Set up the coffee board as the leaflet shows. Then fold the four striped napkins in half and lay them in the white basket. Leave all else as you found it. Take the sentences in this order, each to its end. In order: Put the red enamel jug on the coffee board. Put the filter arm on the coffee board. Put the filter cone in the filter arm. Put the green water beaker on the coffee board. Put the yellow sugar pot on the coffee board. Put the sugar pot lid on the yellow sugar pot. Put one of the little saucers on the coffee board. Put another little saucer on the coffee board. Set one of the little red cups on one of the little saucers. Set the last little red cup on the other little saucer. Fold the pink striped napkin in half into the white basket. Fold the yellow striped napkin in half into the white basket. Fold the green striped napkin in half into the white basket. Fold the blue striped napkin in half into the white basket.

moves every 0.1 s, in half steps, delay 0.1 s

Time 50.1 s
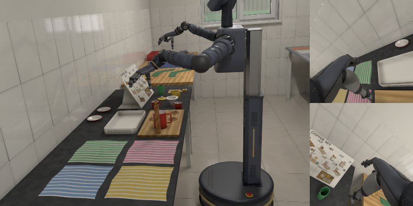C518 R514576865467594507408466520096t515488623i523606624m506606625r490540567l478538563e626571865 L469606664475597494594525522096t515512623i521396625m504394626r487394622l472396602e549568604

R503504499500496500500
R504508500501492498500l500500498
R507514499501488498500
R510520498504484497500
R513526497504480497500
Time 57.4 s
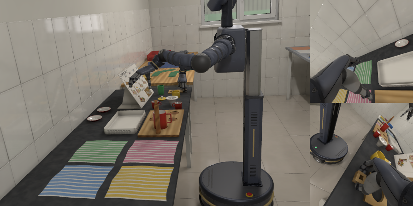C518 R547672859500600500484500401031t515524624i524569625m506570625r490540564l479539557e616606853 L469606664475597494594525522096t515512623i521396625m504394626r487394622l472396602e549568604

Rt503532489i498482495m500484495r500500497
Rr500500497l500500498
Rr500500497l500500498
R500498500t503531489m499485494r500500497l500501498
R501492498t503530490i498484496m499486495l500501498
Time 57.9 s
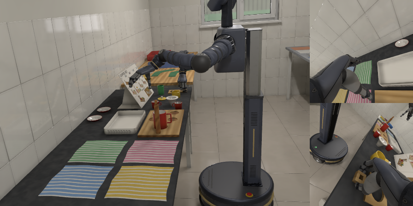C518 R547672859500600500484500401030t515524624i524569625m507569625r491540559l479539554e616606853 L469606664475597494594525522096t515512623i521396625m504394626r487394622l472396602e549568604

R501484498
R500472500t503528490r499501498l500501498
R500458500t503527491m499487495
R500444500i498485496r500501499l500501499e513470518
R500436500t503527491r500502499
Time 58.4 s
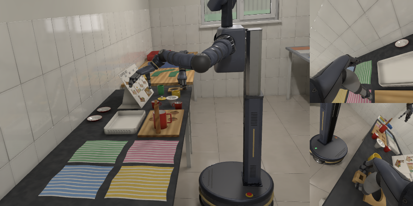C518 R547665858500600500484500401030t515524624i524569626m507569625r490541557l478541551e618604854 L469606664475597494594525522096t515512623i521396625m504394626r487394622l472396602e549568604

R496430498500504500500
R492430494500506500500
R486436488500512500500
R479446485500516500500
R470454479500522500500
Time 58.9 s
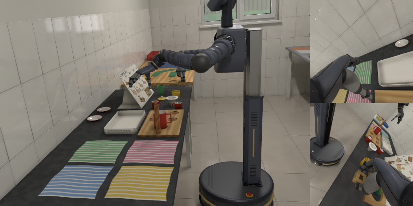C518 R545647857500600500478500402030t515524624i525569626m507569625r490542556l478541551e621596858 L469606664475597494594525522096t515512623i521396625m504394626r487394622l472396602e549568604

R464460473500526500500t503526492r500501500
R461464471500528500500
R461466471499528502500
R460468469499530502500
R460468469500530500500
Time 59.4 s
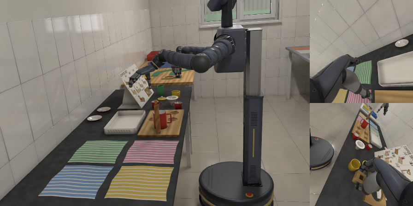C518 R535637850500600500455500411031t515524624i525569626m507569625r490543556l478541551e620595859 L469606664475597494594525522096t515512623i521396625m504394626r487394622l472396602e549568604

R460468469500530500500
R460468469499530502500
R460468469499530502500
R462470468500530500500
R463470466500530500500
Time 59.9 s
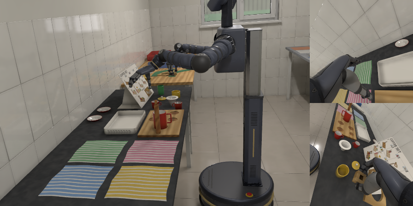C518 R525629841500600500432500426031t515524624i525569626m507569625r490543556l478541551e616595859 L469606664475597494594525522096t515512623i521396625m504394626r487394622l472396602e549568604

R462472463499530502500
R463476462501530503500
R466480461502530501500
R467480459500530500500
R467482454500530500500
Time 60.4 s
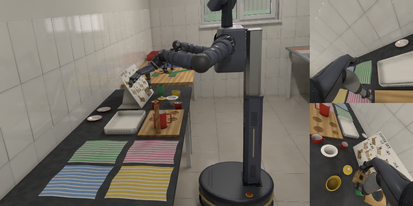C518 R515622831500600500415500448031t515524624i525569626m507569625r490543556l478541551e609597858 L469606664475597494594525522096t515512623i521396625m504394626r487394622l472396602e549568604

R467484454500530500500
R470486453500530500500
R470486453499530502500t504526492
R470486453499530502500
R470486453500530500500
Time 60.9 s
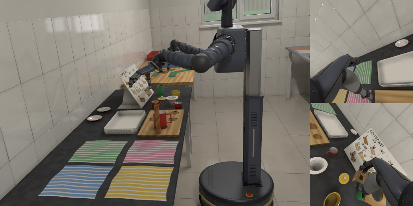C518 R506618818500600500403500476031t515524624i525569626m507569625r490543556l478541551e596602853 L469606664475597494594526522096t515512623i521396625m504394626r487394622l472396602e549568604

R468486453500530500500
R468486453500530500500
R470486453502530501500
R470486453502528501500
R470486452500528500500
